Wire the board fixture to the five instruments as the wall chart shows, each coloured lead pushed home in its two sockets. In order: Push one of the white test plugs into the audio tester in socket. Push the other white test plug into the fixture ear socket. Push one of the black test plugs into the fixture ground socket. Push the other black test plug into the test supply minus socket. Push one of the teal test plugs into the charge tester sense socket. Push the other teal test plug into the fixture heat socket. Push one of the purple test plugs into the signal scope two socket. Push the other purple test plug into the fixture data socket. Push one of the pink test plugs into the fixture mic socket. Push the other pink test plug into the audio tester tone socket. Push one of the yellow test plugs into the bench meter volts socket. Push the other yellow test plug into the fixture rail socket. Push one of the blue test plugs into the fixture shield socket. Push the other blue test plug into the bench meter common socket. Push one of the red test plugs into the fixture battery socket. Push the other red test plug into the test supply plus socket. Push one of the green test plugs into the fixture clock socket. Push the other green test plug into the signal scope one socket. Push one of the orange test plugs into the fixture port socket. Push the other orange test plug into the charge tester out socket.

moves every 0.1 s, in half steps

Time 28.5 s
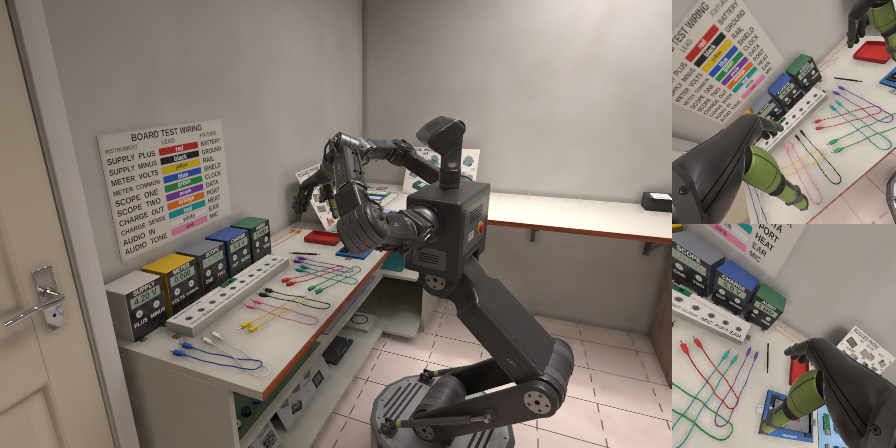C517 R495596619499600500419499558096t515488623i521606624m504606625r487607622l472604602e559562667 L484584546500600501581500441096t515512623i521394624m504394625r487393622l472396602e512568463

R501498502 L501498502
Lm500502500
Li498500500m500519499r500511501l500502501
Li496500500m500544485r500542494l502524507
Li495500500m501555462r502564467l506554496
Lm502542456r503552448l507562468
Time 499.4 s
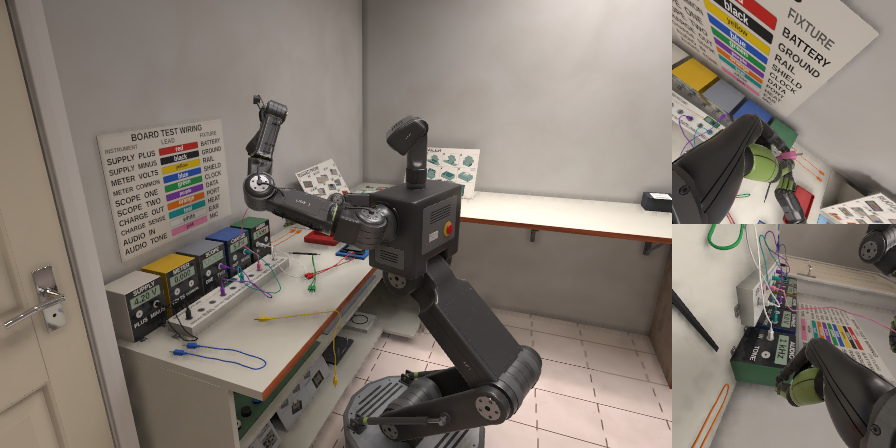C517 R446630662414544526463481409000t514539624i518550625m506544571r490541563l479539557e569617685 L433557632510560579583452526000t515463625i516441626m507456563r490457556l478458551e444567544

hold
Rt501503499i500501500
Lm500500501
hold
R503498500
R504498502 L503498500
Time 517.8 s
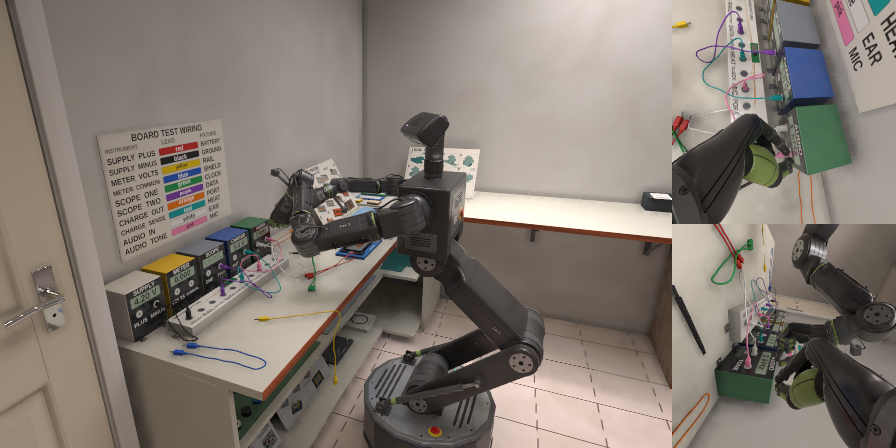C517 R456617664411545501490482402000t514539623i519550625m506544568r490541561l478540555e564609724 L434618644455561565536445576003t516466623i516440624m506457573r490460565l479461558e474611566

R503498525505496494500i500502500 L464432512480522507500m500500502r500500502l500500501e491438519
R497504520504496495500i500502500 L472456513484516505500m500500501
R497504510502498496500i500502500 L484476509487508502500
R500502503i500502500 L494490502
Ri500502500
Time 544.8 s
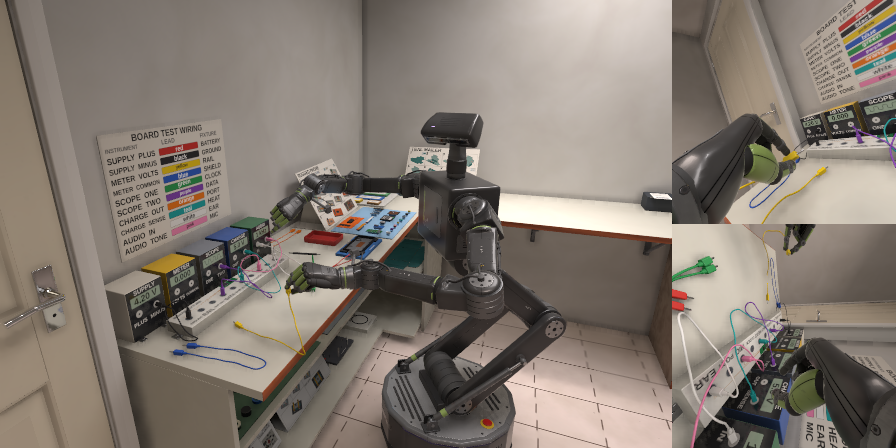C517 R441618612428569505486492401013t514528624i515567626m506544574r490540566l479539560e517600696 L465629516422561513562574527002t516465625i516443625m507455564r490457557l478458551e581613472

R501500502 Lt500492497
hold
L501498502
hold
hold
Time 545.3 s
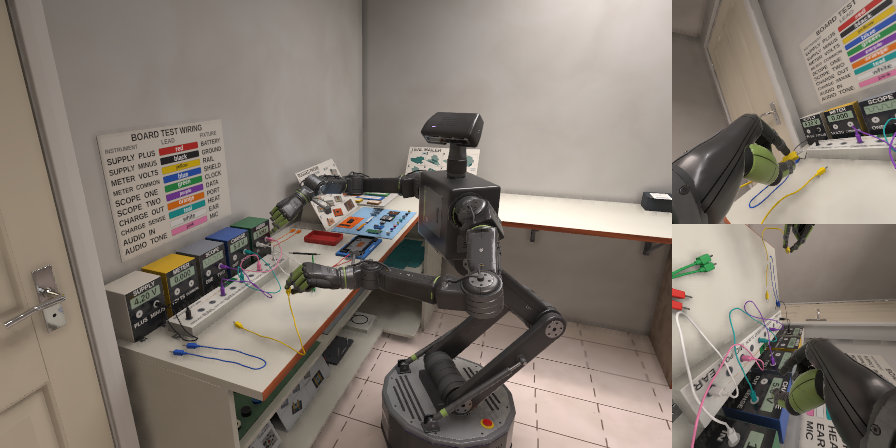C517 R441618612428569505485492402012t515528624i515567626m506544574r490540566l479539560e517600695 L465629516422561513562574527001t516465624i516442625m507455564r490457557l478458551e581613473

B500501500
B504507502
B511519505
B519531508
B525541511
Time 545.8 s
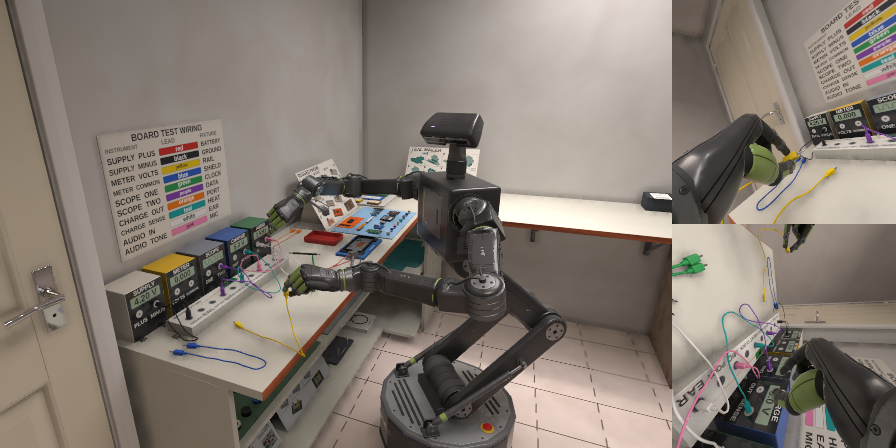C517 R438618603427569504486491401012t515528624i515567626m506544574r490540566l479539560e513600686 L463628508421561511561574527001t516465624i516442625m507455564r490457557l478458551e580613464

B528547513
B528548513
B526545512
B521538510
B515527507
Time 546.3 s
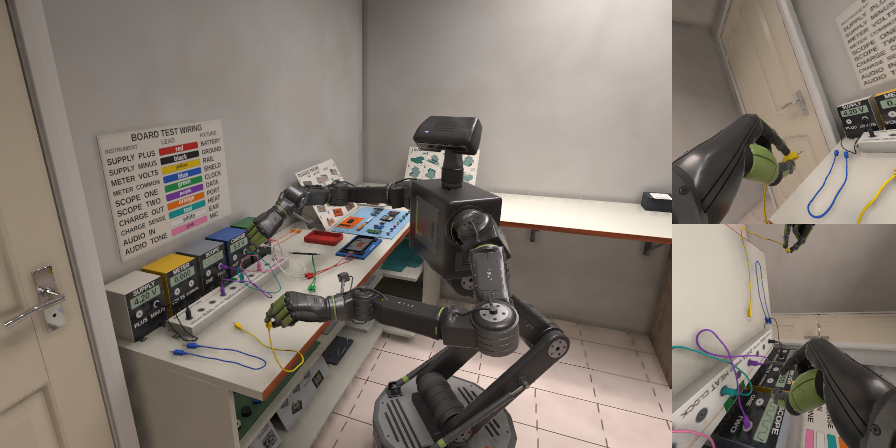C517 R427618567428569501491492401012t515528624i515567626m506544574r490540566l479539560e499600655 L457630473421561508560574531001t516465624i516442625m507455564r490457557l478458551e576613437

B508513504
R503498510500500500500
hold
hold
R500498493
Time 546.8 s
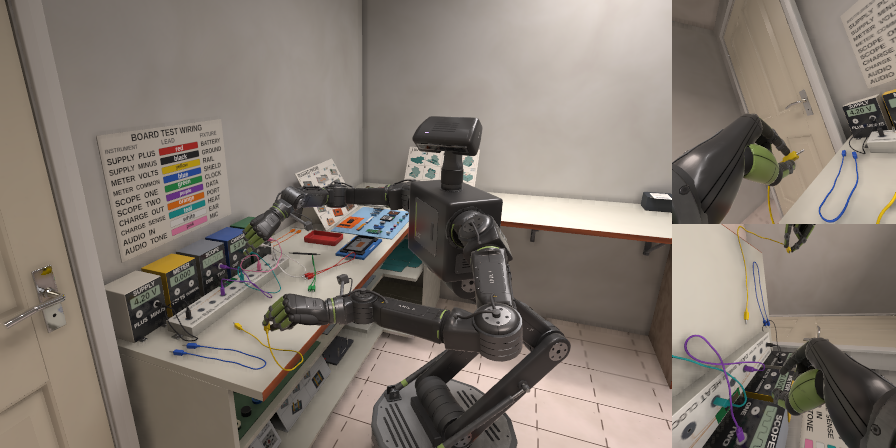C517 R426618564427569501491492401012t515528624i515567626m506544574r490540566l479539560e497600651 L457628470421561507560574530001t516465624i516442625m507455564r490457557l478458551e576613433

hold
hold
hold
hold
hold
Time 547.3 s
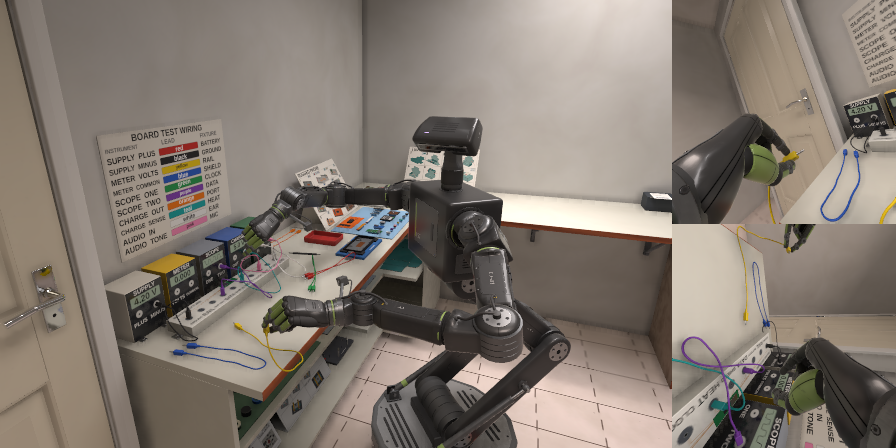C517 R426618563428569501491492401012t515528624i515567626m506544574r490540566l479539560e497600651 L457629469421561507560574531001t516465624i516442625m507455564r490457557l478458551e576613433

hold
hold
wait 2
R516478501 L500496503500504497500
R527456500 L499496506499508496500
R530434498496502498500 L497494510500512493500
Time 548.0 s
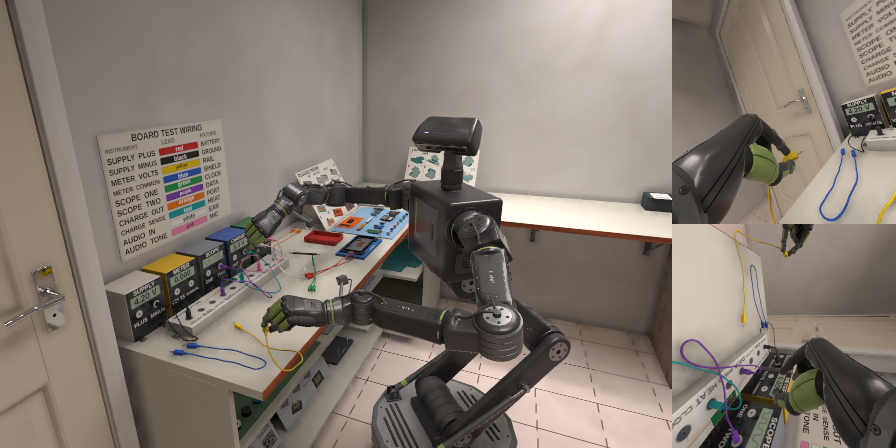C517 R429614563427569501491492401012t514528624i515567626m506544574r490540566l479539560e497598651 L456629469422562510562573529001t516465624i516442625m507455564r490457557l478458551e576612433

R525426494491502494500 L493496515501514492500
R515438494479504485500 L492496516500512493500
R503458498469508478500 L493498515501508494500
R496468501467512475500 L495498514502506496500
R496470501465512473500 L495496514500506497500
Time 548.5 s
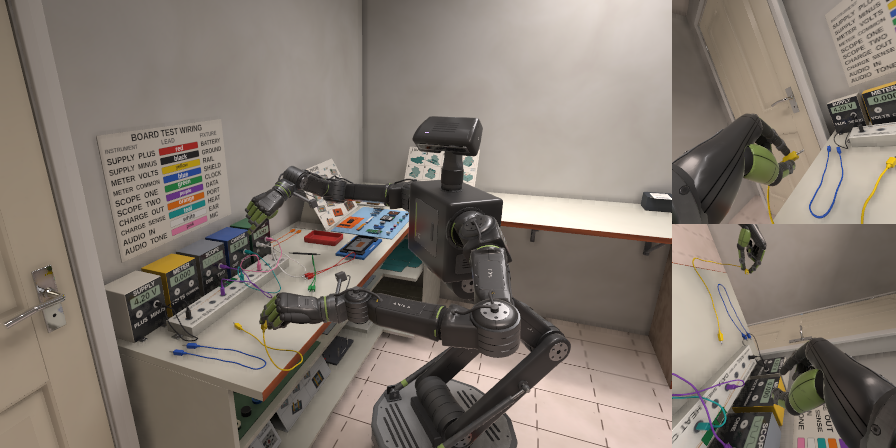C517 R432600561438578490482473405012t514528624i515567626m506544574r490540566l479539560e497595651 L454629473428567517569569523001t516465624i516442625m507455564r490457557l478458551e574610433

R494470499467512472500 L495496514500506497500
R492470499469514471500 L495496514500506497500
R490472497472516471500 L495496514499506496500
R489472498472516471500e495494489 L495496514499506496500
R489470498473518470500e495490489 L493496515500506497500
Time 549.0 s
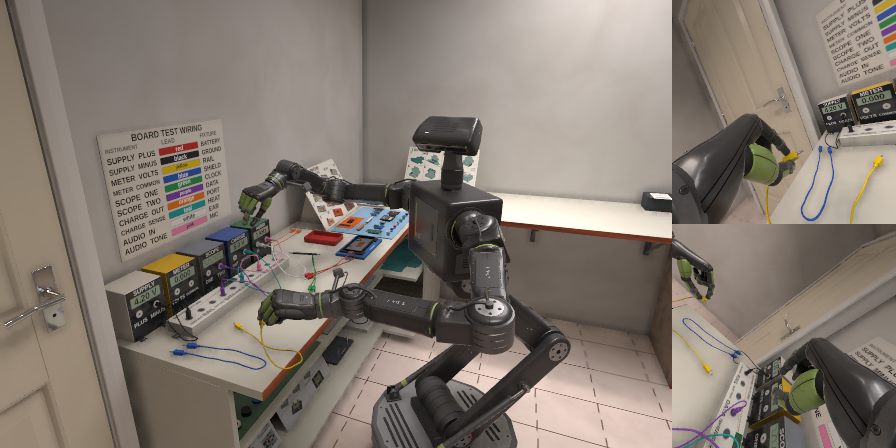C517 R430593559458586472460455420012t514528624i515567626m506544574r490540566l479539560e496595649 L453629477431569521573566519001t516465624i516442625m507455564r490457557l478458551e571608433

R488472497475520469500e493488488 L493496518500506497500
R486474495476520468500 L493496518500506497500
R485470496479522468500 L493496518499506496500
R484470495482524469500 L491496519499506496500t502493498
R482472496482526469500 L491496519502506496500
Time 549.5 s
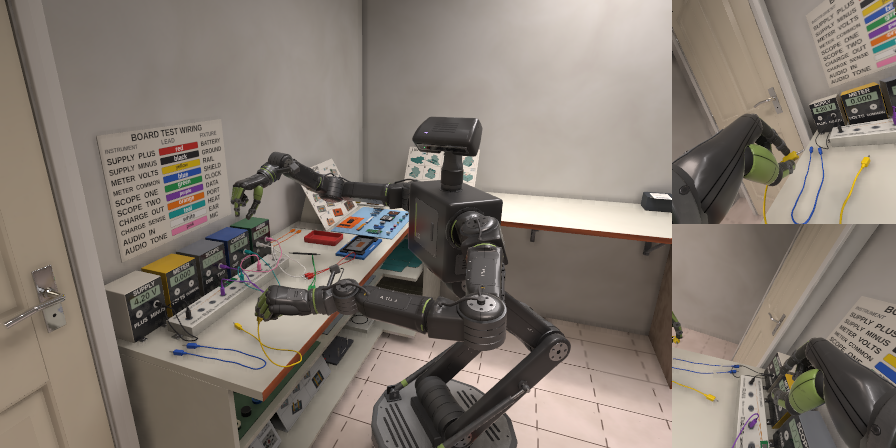C517 R426585557478588459432456441012t514528624i515567626m506544574r490540566l479539560e494591644 L450629481435572525576563514001t516465624i516442625m507455564r490457557l478458551e567607434

R481474494483526470500 L491496519502506496500
R481474494486528471500 L491496519499506496500
R484474495489532471500 L493496520499506496500
R482474493492534472500 L493496520500508497500
R482474493494536475500 L491498519499508496500
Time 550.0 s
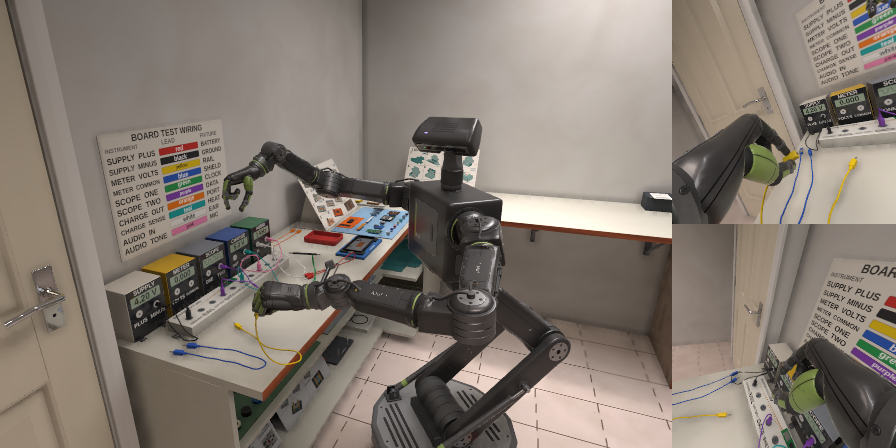C517 R421579555491587451409473469012t514528624i515567626m506544574r490540566l479539560e491584635 L448628487440574530579560510002t517465624i516442625m507455564r490457557l478458551e563604435

R482476493496538478500 L493496518501506494500
R484478495496540481500 L493496518501506494500
R486480495497538482500 L493496518500508497500
R490484497499530488500 L495496514500506497500
R496488498499518496500 L499496508e490482503
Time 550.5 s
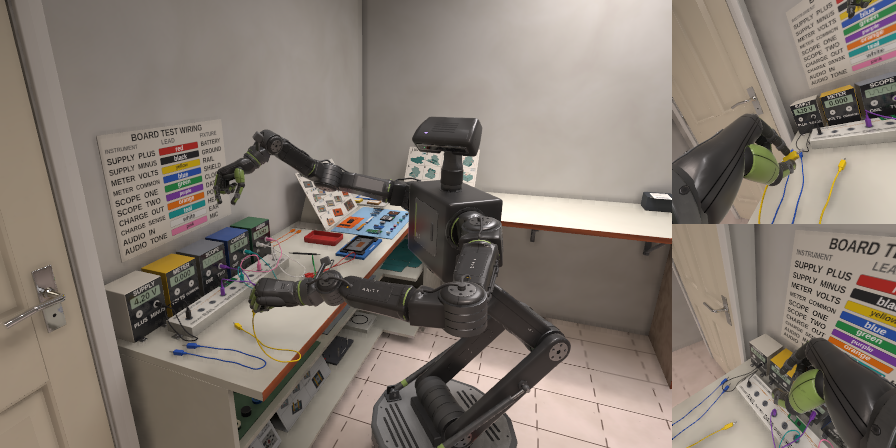C517 R417574553490586451401490503012t514528624i515567626m506544574r490540566l479539560e491575625 L446628491445577533582557505002t517465624i516442625m507455564r490457557l478458551e558601436

R500494500499508498500 Le494490502
Lt500493498
hold
hold
L501498502
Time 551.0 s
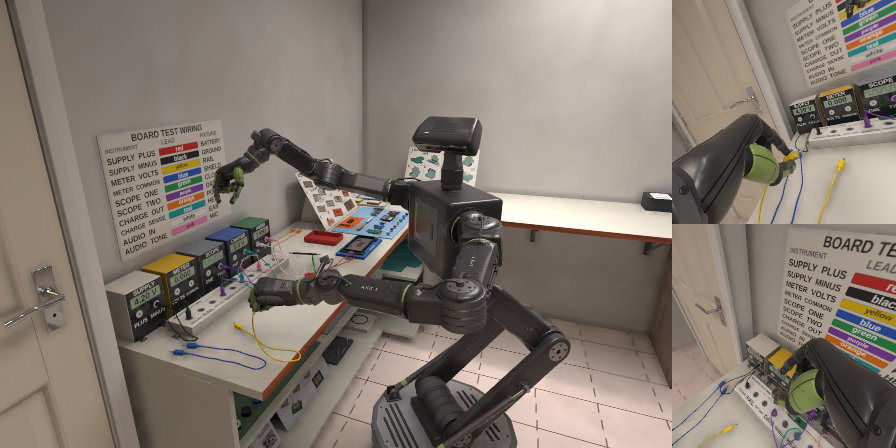C517 R416573553488586451401491507012t514528624i515567626m506544574r490540566l479539560e491574624 L446628491445577533582556505002t516465624i516442625m507455564r490457557l478458551e558599436

hold
hold
R502498503
hold
R502498503
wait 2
B500501499
B500505497
B500510493
B501515488
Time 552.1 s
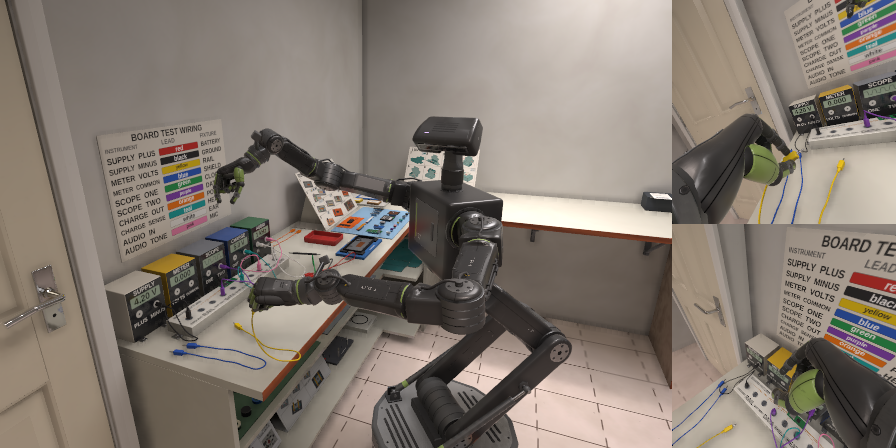C517 R417573554488586451401491508012t514528624i515567626m506544574r490540566l479539560e492574623 L445628491446577534583556504002t516465624i516442625m507455564r490457557l478458551e557599435

B501520484
B501526481
B501530478
B501534474
B502539471
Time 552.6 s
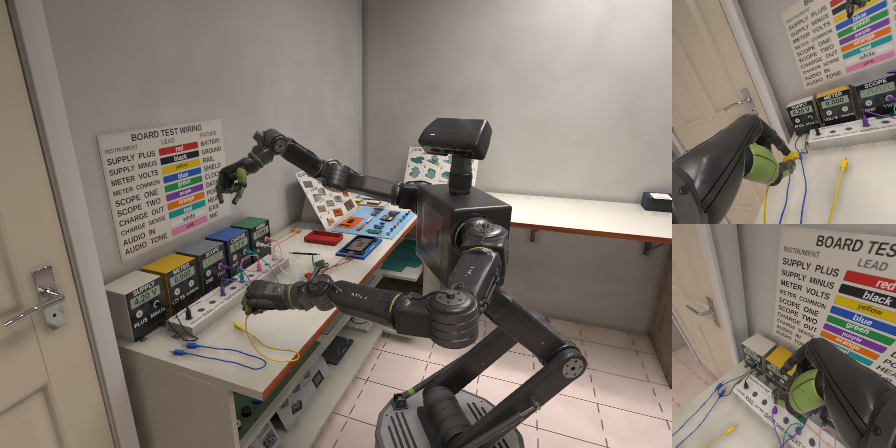C517 R419573552484586452402491515012t514528624i515567626m506544574r490540566l479539560e499574616 L442628488449577538583556498002t516465624i516442625m507455564r490457557l478458551e550599423

B502544467
B503547465
B503550462
B503553459
B503557457
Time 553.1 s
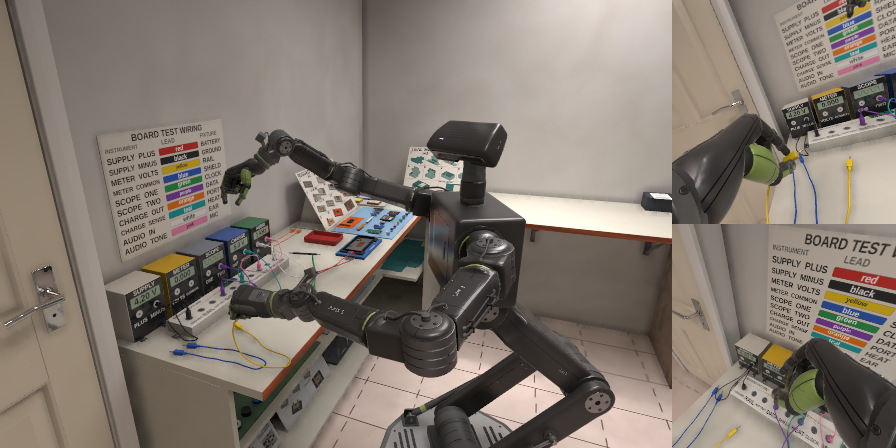C517 R422573550478586455405491529012t514528624i515567626m506544574r490540566l479539560e511574602 L437628483454577545581556486002t516465624i516442625m507455564r490457557l478458551e534599404

B504560455
B504562454
Lt499493498 B504564452
B504565451
B505566450
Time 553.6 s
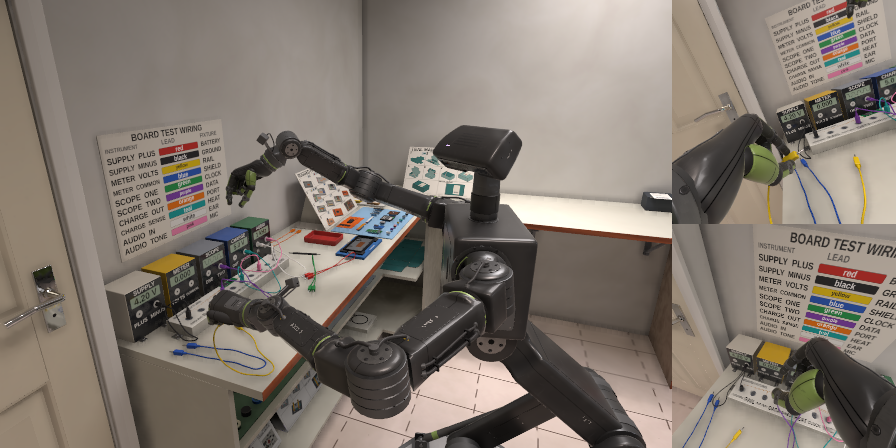C517 R426573545470586459412491546012t514528624i515567626m506544574r490540566l479539560e523574581 L428628477463577552578556472002t516465624i516442625m507455564r490457557l478458551e509599382

B505567450
B504567449
B504567449
B505566450
B505566450
